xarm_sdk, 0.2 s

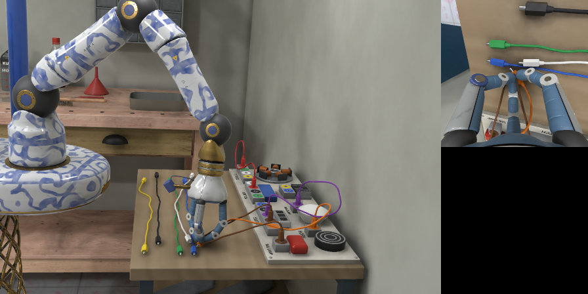R 513 -131 20, -4 -20 -98, 19 96 -21, 4, tips 0 -7 140, 11 5 144, -10 2 144. Base. Camera 666 -1264 562, -10 96 -27, 99 13 6
arm.set_servo_cartesian([513.2, -131.2, 19.9, -168.2, 0.2, 168.8])
arm.set_gripper_position(23)
arm.move_thumb(0.0, -7.1, 140.2)
arm.move_index(11.3, 5.4, 144.1)
arm.move_middle(-10.0, 2.1, 143.6)
base.move(0.0, 0.0, 0.0)

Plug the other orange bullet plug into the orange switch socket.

arm.set_servo_cartesian([513.6, -126.7, 15.1, -168.3, 0.1, 168.8])
arm.set_gripper_position(228)
arm.move_thumb(0.0, -29.4, 147.1)
arm.move_index(24.4, 13.7, 146.6)
arm.move_middle(-23.2, 13.4, 146.3)
